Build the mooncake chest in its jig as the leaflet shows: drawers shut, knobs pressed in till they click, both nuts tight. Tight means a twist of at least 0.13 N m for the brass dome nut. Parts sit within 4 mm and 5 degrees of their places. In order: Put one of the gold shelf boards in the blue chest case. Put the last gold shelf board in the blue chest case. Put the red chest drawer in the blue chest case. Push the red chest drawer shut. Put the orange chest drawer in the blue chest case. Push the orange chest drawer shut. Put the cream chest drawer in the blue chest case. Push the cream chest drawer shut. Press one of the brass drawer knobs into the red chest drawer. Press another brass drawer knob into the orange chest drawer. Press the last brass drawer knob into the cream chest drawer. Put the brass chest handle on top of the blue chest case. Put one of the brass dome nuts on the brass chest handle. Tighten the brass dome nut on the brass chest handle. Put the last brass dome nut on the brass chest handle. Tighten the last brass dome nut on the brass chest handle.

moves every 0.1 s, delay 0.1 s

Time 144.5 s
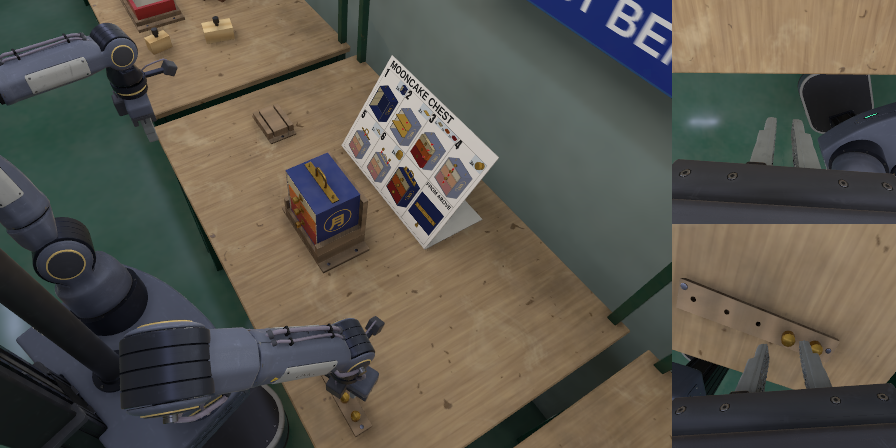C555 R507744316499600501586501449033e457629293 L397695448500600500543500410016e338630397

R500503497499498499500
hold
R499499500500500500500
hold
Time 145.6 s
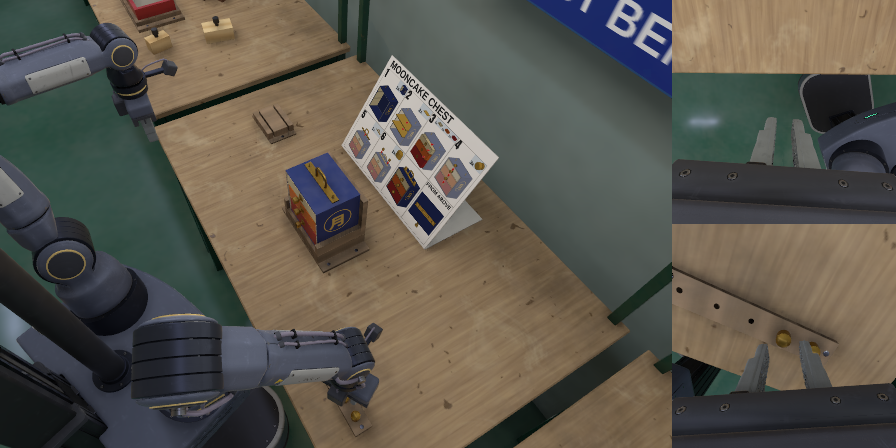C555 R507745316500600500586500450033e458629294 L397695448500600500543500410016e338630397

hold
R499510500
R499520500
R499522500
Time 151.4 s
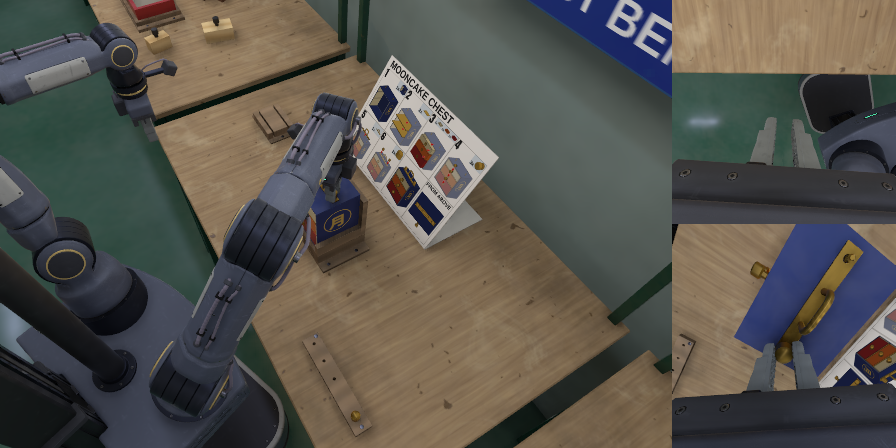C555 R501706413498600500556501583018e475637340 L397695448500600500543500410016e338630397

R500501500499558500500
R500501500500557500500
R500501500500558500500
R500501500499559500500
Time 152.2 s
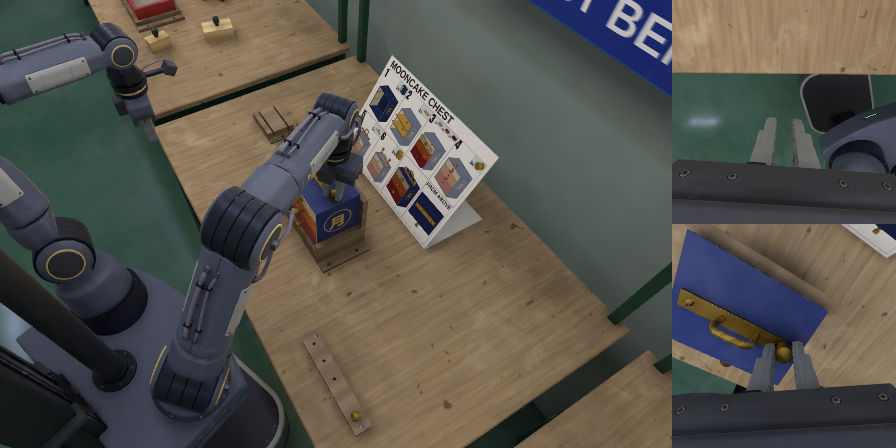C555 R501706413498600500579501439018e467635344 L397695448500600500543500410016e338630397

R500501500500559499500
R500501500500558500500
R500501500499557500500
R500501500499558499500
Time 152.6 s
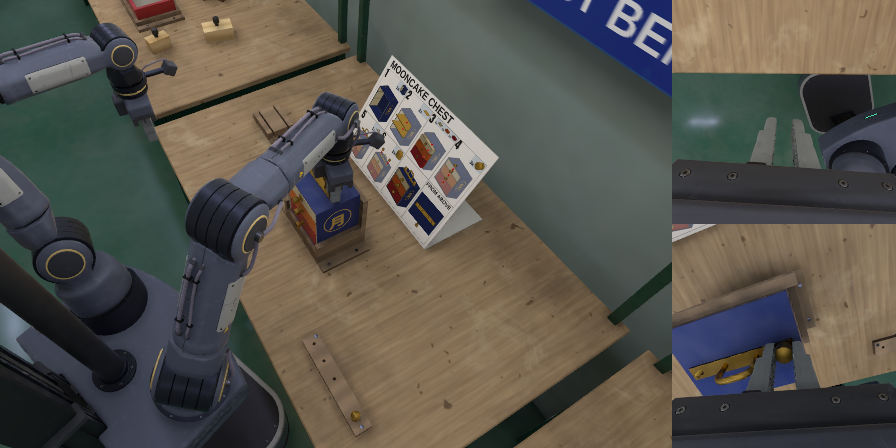C555 R501706413498600500510500400018e463635346 L397695448500600500543500410016e338630397

R500501500499559499500
R500501500500559499500
R500501500500558500500
R500501500499557500500
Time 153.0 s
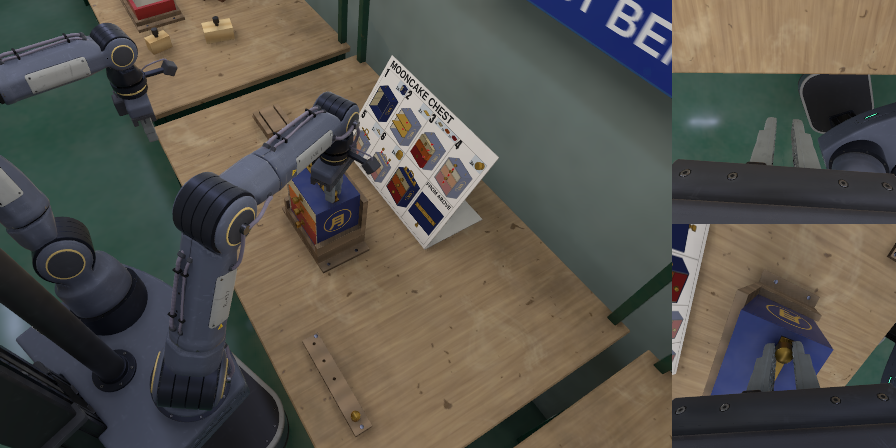C555 R501707413499600500433499426018e458634349 L397695448500600500543500410016e338630397

R500501500499554499500
R500501500499536500500
R500501500500514500500
hold
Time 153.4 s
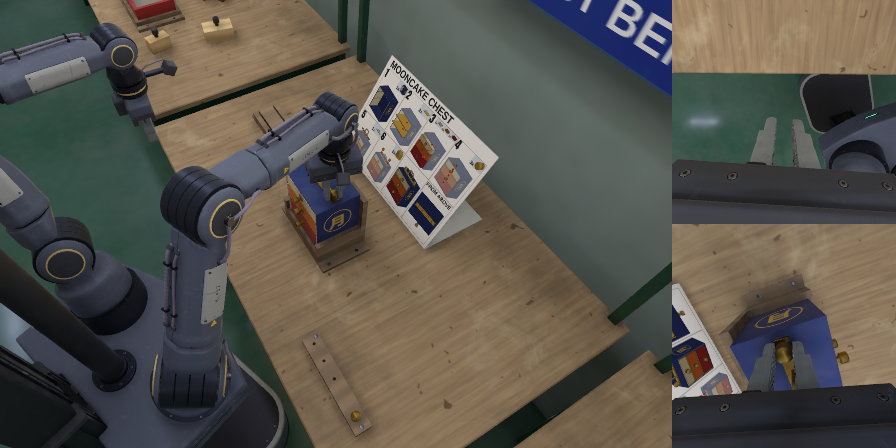C555 R501707413498600499403498477018e455635352 L397695448500600500543500410016e338630397

hold
R500501500500500500514
R500501500500500500507
hold
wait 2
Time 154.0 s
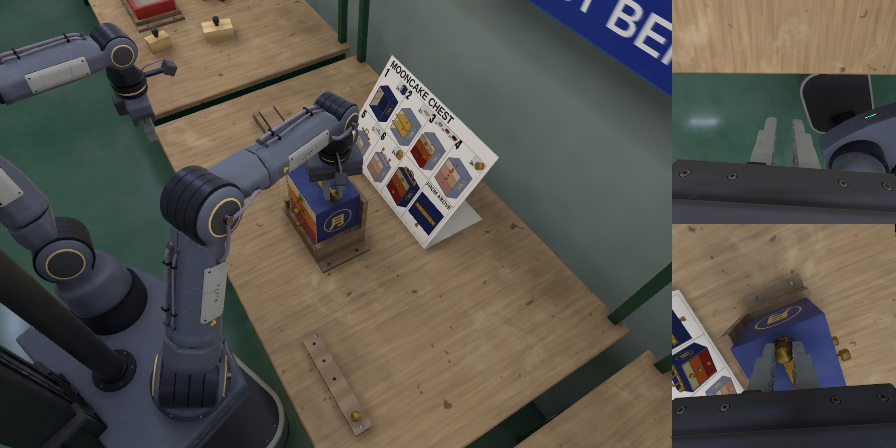C555 R501707413499600499403498478024e455635352 L397695448500600500543500410016e338630397

hold
R499498498501499499500
R499497499501493499500
R499496499501484499500
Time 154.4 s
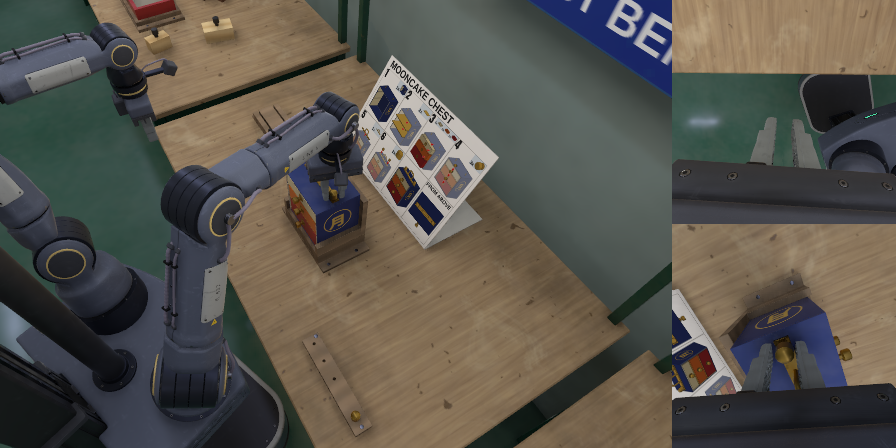C555 R501707413499600500403499476025e454635351 L397695448500600500543500410016e337630396

R500497499500467499500
R500499499500453499500
R500500499500446500500
R500500499500444500500e510500494
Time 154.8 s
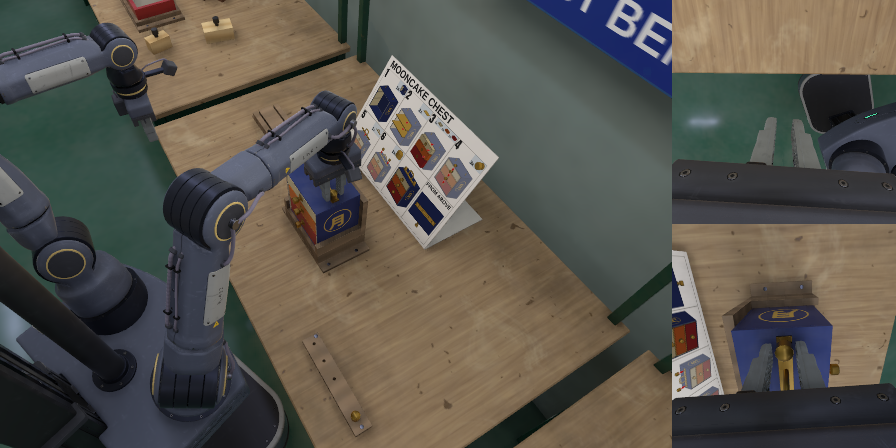C555 R501706413500600500427500432025e458634348 L397695448500600500543500410016e337630396

R500499499500445500500
R499499499500445500500
R500499499500444500500
R500500498500443500500
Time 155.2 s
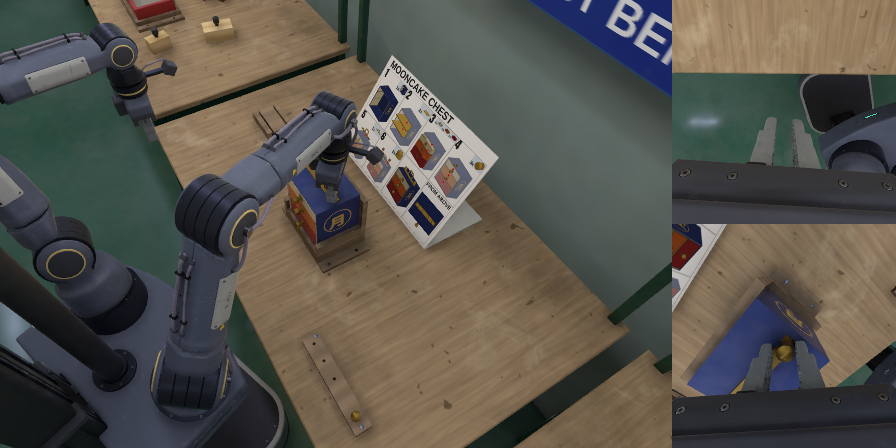C555 R501706413500600500497500400025e462634346 L397695448500600500543500410016e337630396

R500499499500443500500
R499499499500444500500
R499499499500445500500
R500500498500444500500
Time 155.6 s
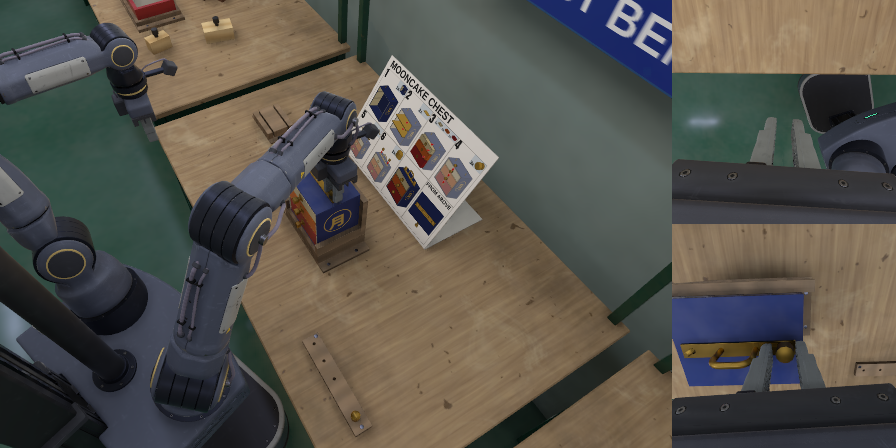C555 R501706413500600500570500428025e467635343 L397695448500600500543500410016e337630396

R500500499500444500500
R500500499500444500500
R499499499500444499500
R499499499500444499500
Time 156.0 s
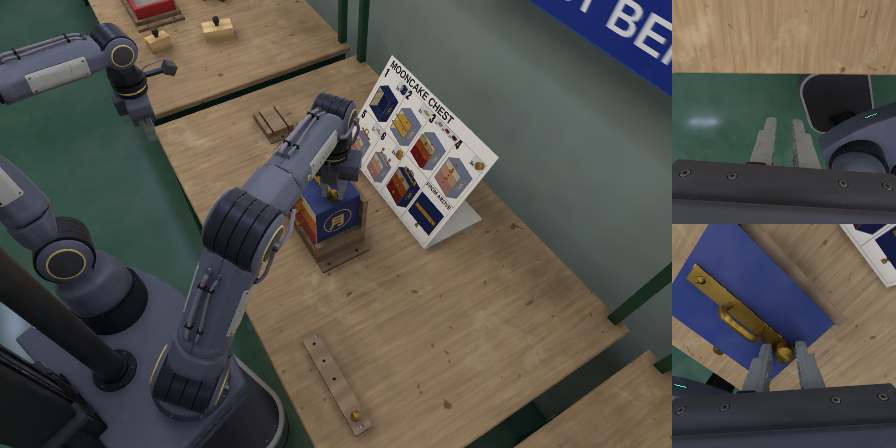C555 R501706413500600500600500499025e471636341 L397695448500600500543500410016e337630396

R499499499500444500500
R500499499500444500500
R500499499500444500500
R500500499500444500500
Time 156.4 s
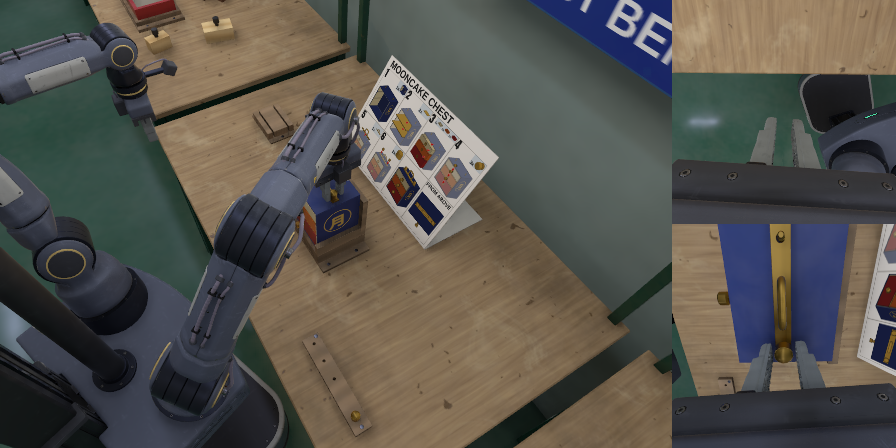C555 R501706413500600500570500571025e475637339 L397695448500600500543500410016e337630396

R500500499500444500500
R500499499500445499500
R499499499500444499500e505503498
R499500499500445500500
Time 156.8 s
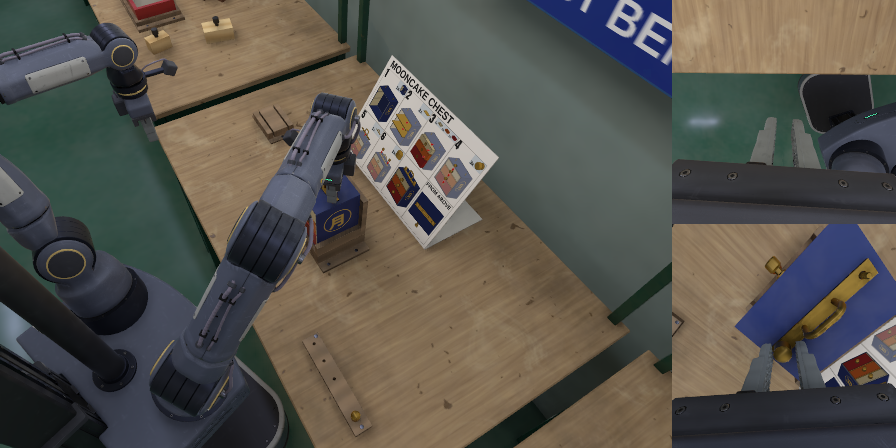C555 R501706413501600500499500600025e478639338 L397695448500600500543500410016e337630396

R499500499500443500500
R500499499500449500500
R500499499500466500500
R500499499500486500500
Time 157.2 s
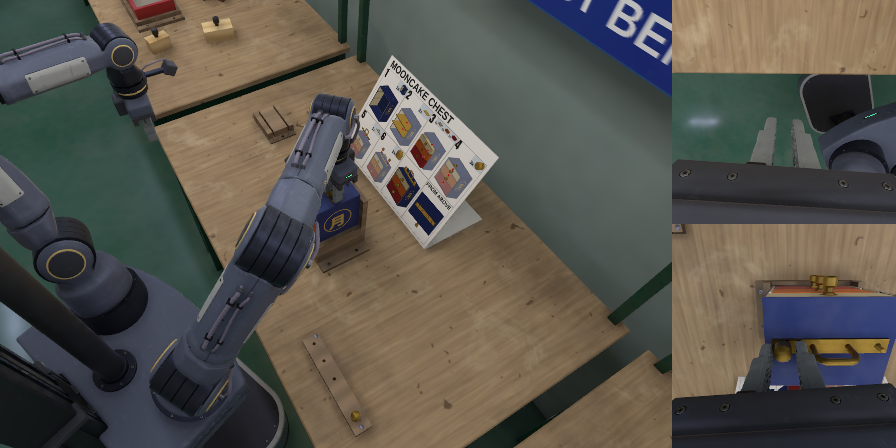C555 R501706413500600500431500572025e481640337 L397695448500600500543500410016e337630396

hold
R499499499500500500475
hold
hold
hold
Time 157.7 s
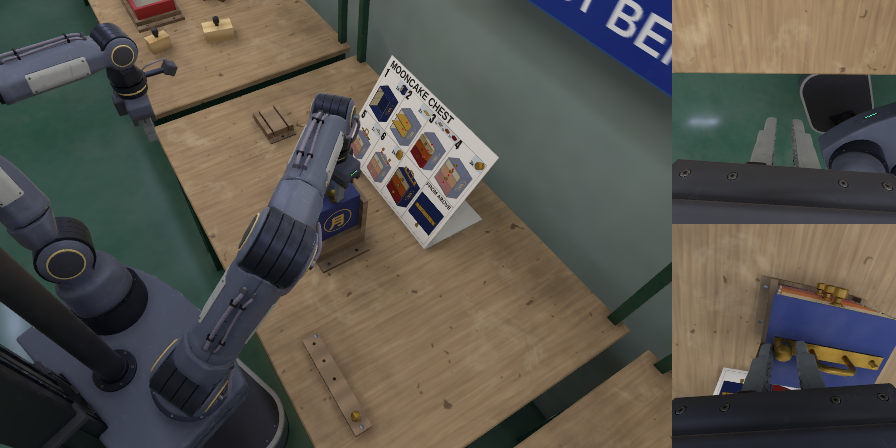C555 R501706413500600500427500568025e481640337 L397695448500600500543500410016e337630396

R499500499
hold
R499500499500504500500
R499500499500523500500
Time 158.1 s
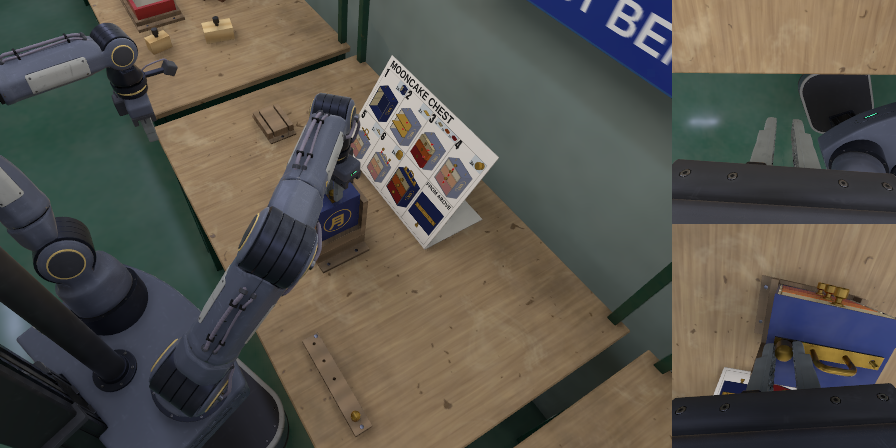C555 R501706413500600500427500569019e481640337 L397695448500600500543500410016e337630396

R499500499501543500500
R499500499501555500500
R499500499501557500500
R499500500500557500500
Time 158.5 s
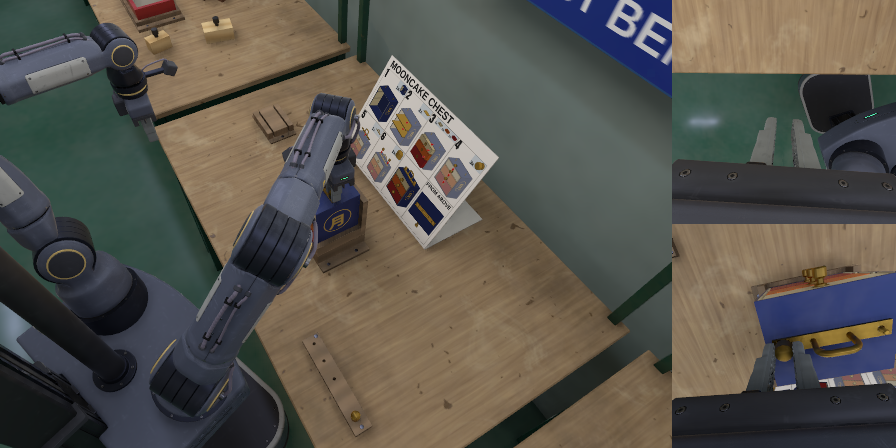C555 R501706413501600500479500598019e478639338 L397695448500600500543500410016e337630396

R499500500501558500500
R499500500501558500500
R499500500501557500500
R499500500501558500500
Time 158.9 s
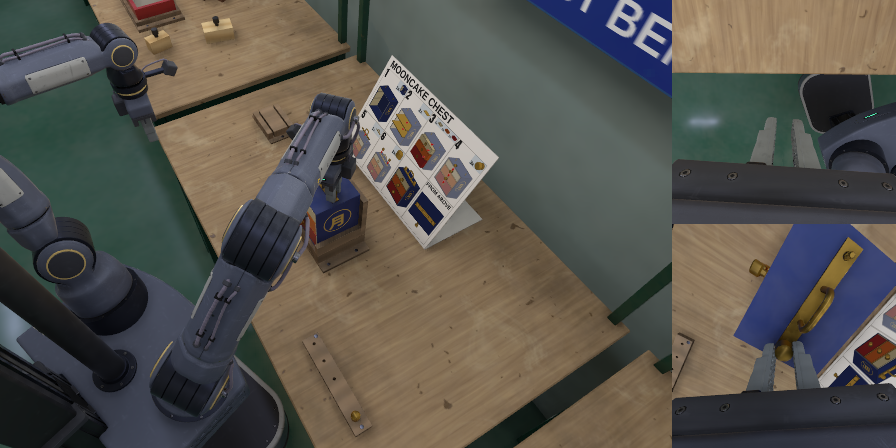C555 R501706413501600500557500582019e475637339 L397695448500600500543500410016e338630397

R499500500501558500500
R499500500501557500500
R499500501501557500500
R500500501501558500500e488497507
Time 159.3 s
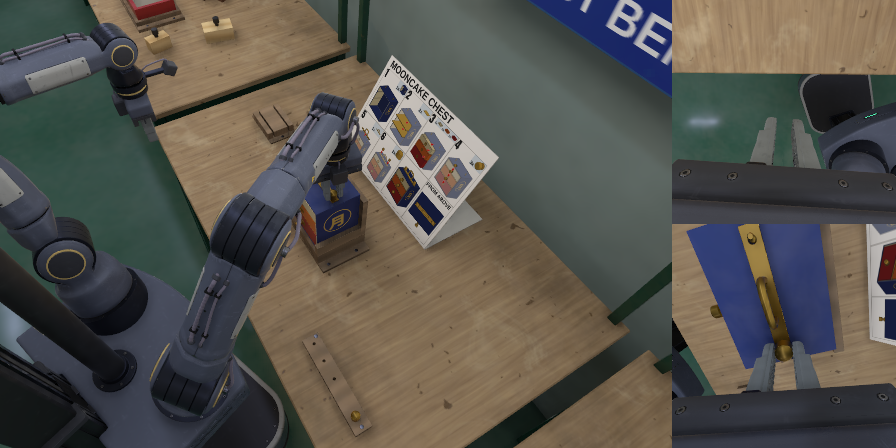C555 R501706412500600500599500515018e471636341 L397695448500600500543500410016e338630397

R500500501501558500500
R500500501501558500500
R500500501501557500500
R500500500501558500500
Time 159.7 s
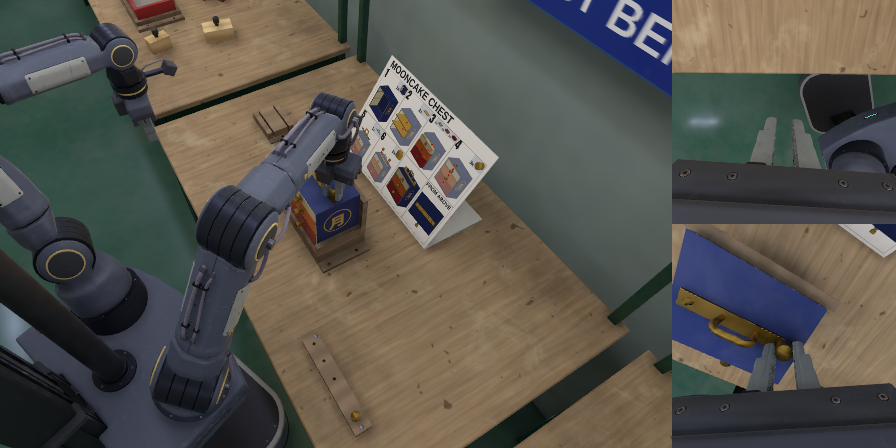C555 R501706413500600500579500438018e466635343 L397695448500600500543500410016e338630397

R500500500501558499500
R501500500501557499500
R501500500501557500500
R501500500501558500500
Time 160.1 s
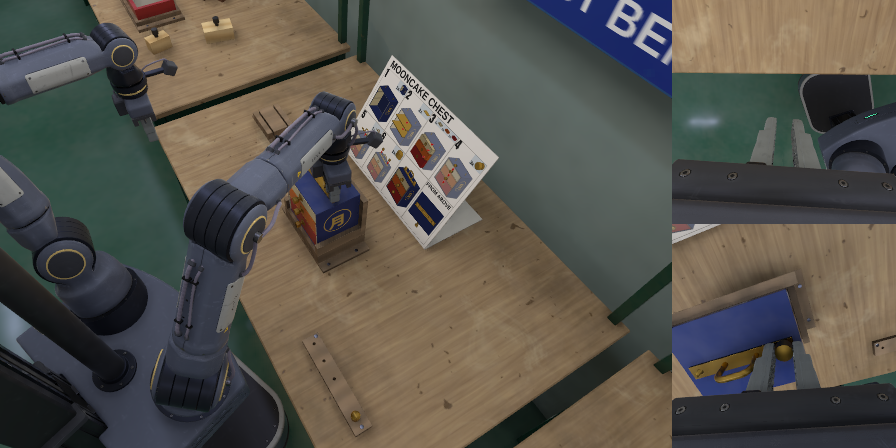C555 R501706413500600500509500400018e462634346 L397695448500600500543500410016e338630397

R501500500500557500500
R501500500500559499500
R501500499500557499500
R501500499501557499500e484501510
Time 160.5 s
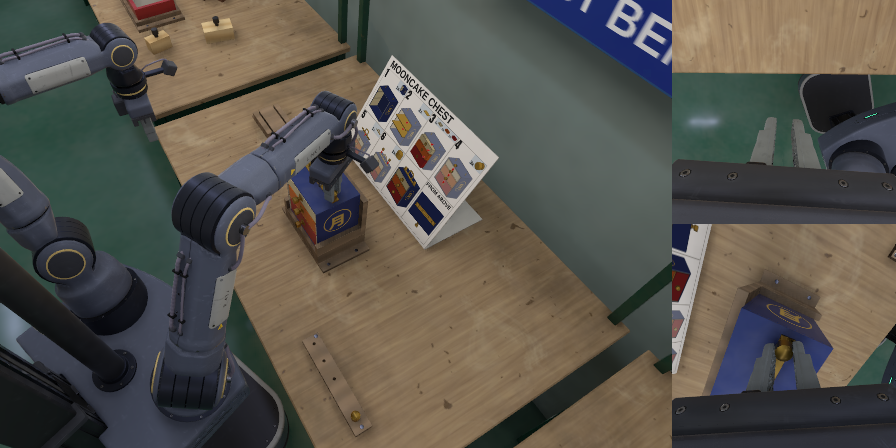C555 R501706413500600500434500425018e457634349 L397695448500600500543500410016e338630397

R500500499501554499500
R500500499500535499500
R500500499500514500500
hold
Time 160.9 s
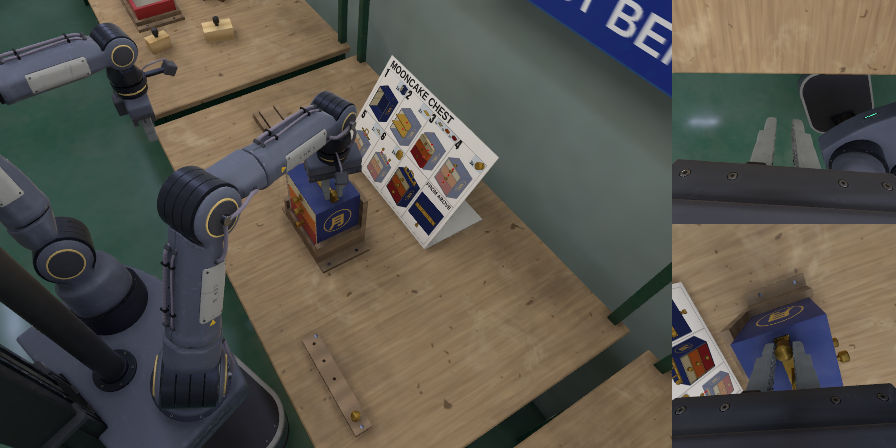C555 R501706413500600500403500477018e453635352 L397695448500600500543500410016e338630397

hold
R500500499500500500515
R500500499500500500506
hold
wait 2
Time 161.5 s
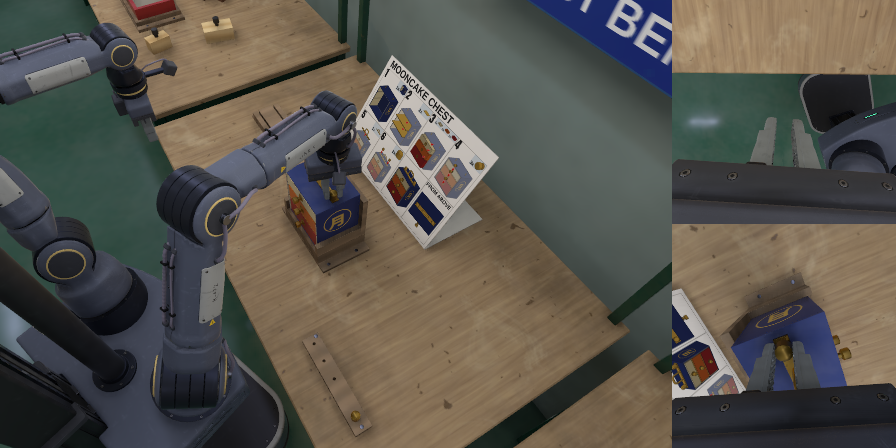C555 R501706413500600500402500478028e453635352 L397695448500600500543500410016e338630397

hold
R500499498500499500500
R500499498500493500500
R500499499500483500500
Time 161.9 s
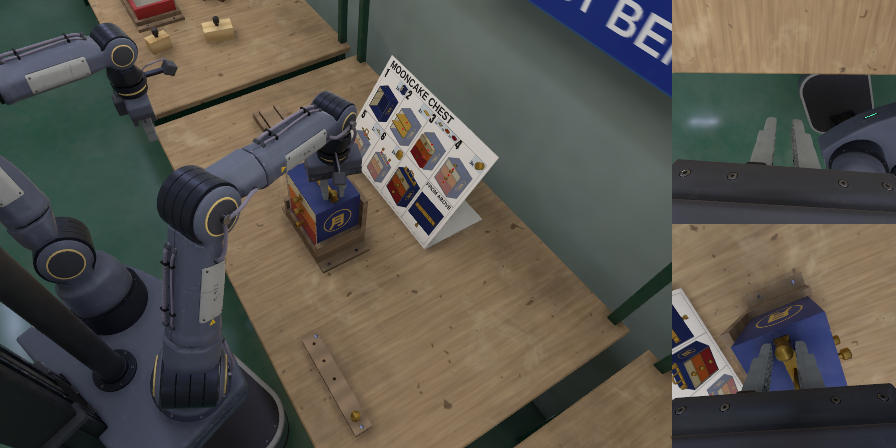C555 R501706413500600500403500477024e454635352 L397695448500600500543500410016e337630396

R500499499500467500500
R500499499500453500500
R500499499500446500500
R500500499500444500500
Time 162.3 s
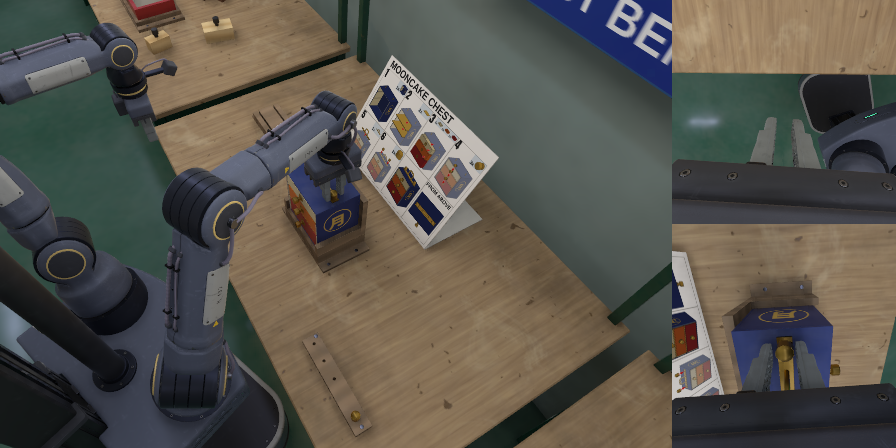C555 R501706413500600500427500432024e458634349 L397695448500600500543500410016e337630396

R499500499500444500500
R499499498500443500500
R500499498500444500500
R500499499500443500500
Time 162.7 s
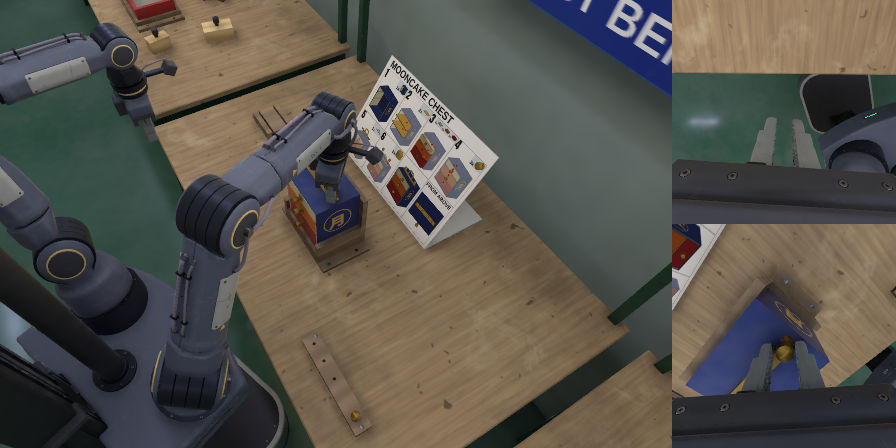C555 R501706413501600500497500400024e463634345 L397695448500600500543500410016e337630396

R500500499500444500500
R500499499500443500500
R499499499500445500500
R499499499500444500500
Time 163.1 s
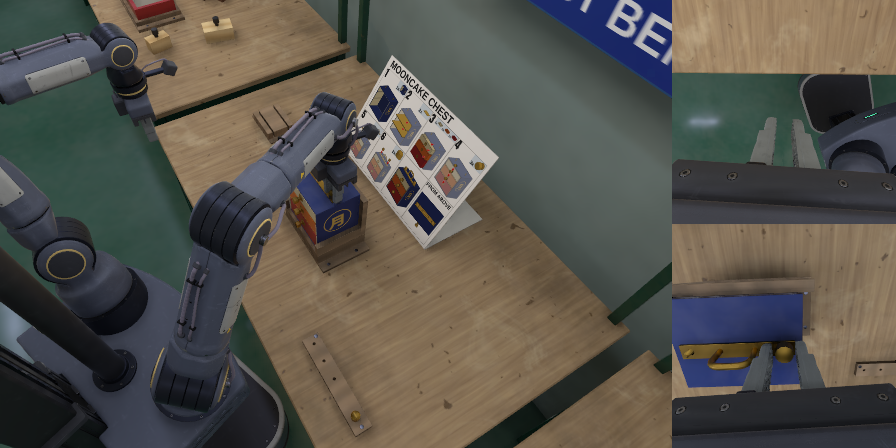C555 R501706413501600500570500428024e467635343 L397695448500600500543500410016e337630396

R500500499500444500500
R500500499500443500500
R500499499500444500500
R499499499500443500500
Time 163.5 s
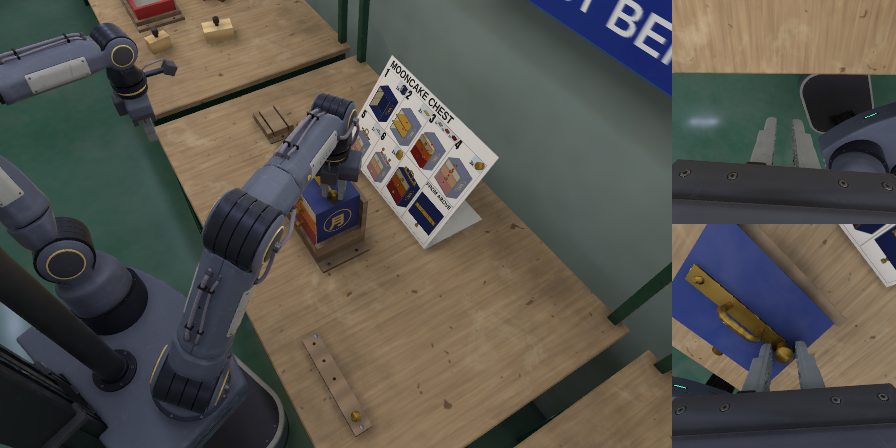C555 R501706413500600500600500499024e471636341 L397695448500600500543500410016e337630396

R499499499500443500500
R500500499500443499500
R500499499500444499500
R500499499500445500500e506502498
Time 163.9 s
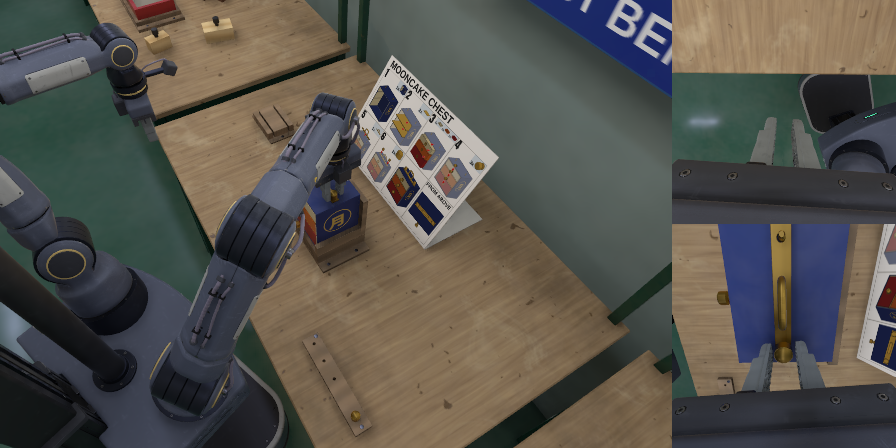C555 R501706413500600500570499572024e475637339 L397695448500600500543500410016e337630396

R499499499500445500500
R499500499500444500500
R500500498500444500500
R500500499500445500500
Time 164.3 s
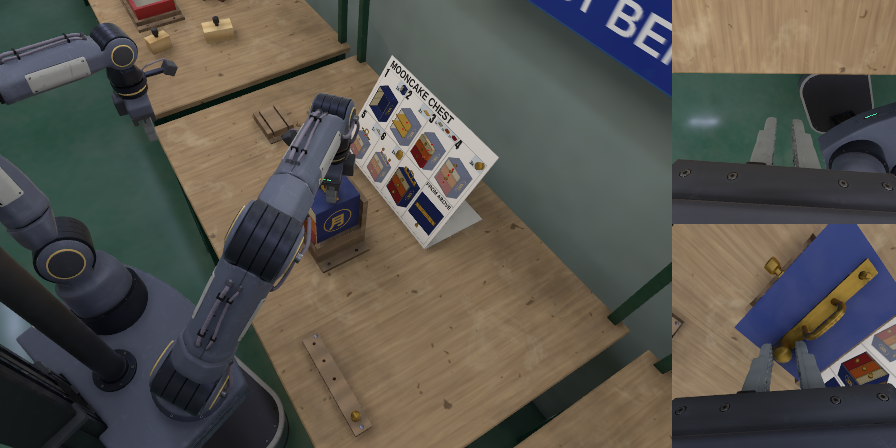C555 R501706413500600500498500600024e478638338 L397695448500600500543500410016e337630396

R500499499500444500500
R499499499500448499500
R499499499500466500500
R499500499500487500500
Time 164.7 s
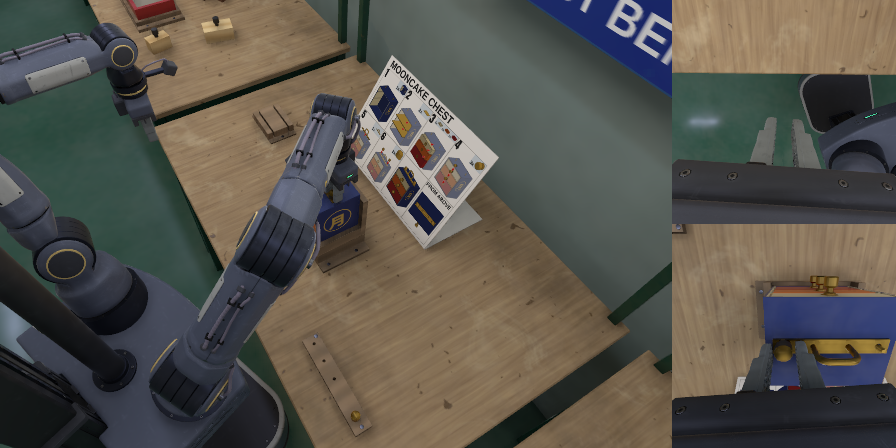C555 R501706413501600500430500572024e481640337 L397695448500600500543500410016e337630396

R500500499500498500500
R500499499500500500476
hold
hold
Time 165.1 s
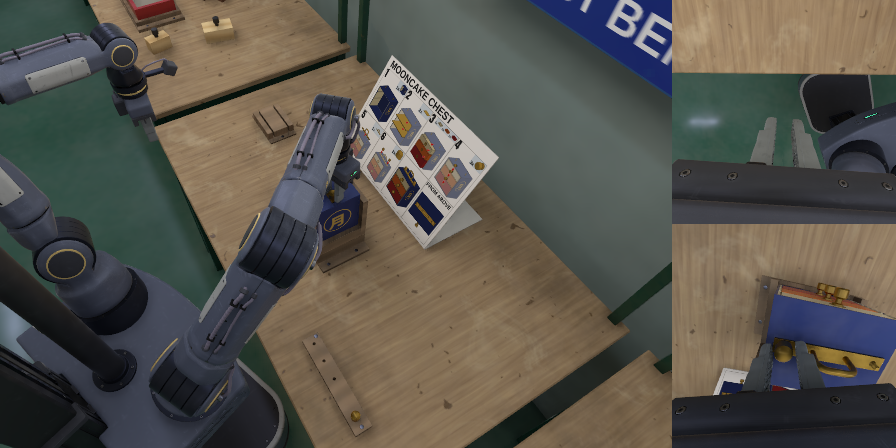C555 R501706413500600500427500569024e482640337 L397695448500600500543500410016e337630396

hold
hold
hold
R499500499500504500500
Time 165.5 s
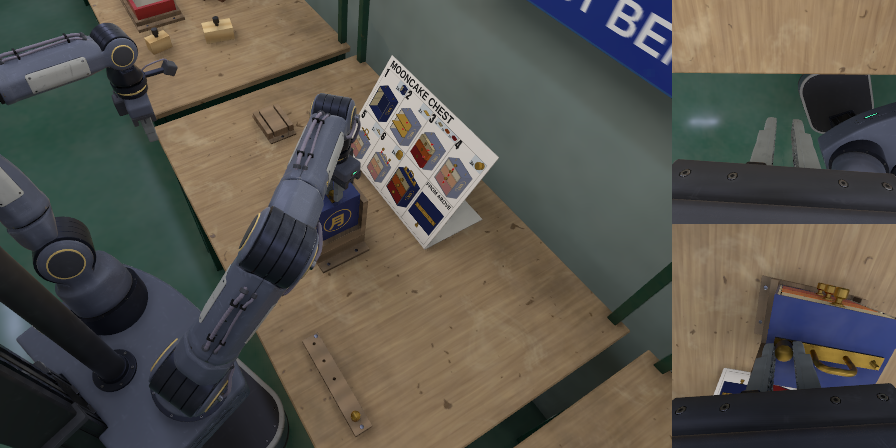C555 R501706413500600500427500569019e482640337 L397695448500600500543500410016e337630396

R499500499500522500500
R499500499501543500500
R499500499501555500500
R499500499500558500500
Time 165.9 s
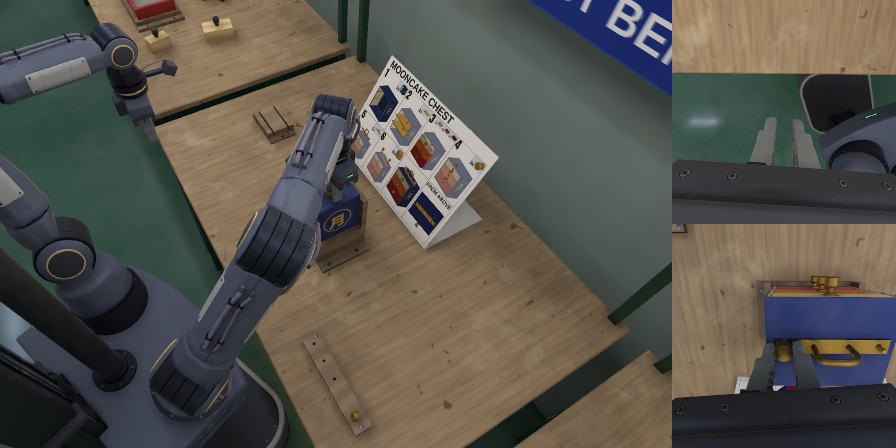C555 R501706413500600500460500592019e479639338 L397695448500600500543500410016e337630396

R499500499500558500500
R499500500500557500500
R499500500500557500500
R499500500501557500500
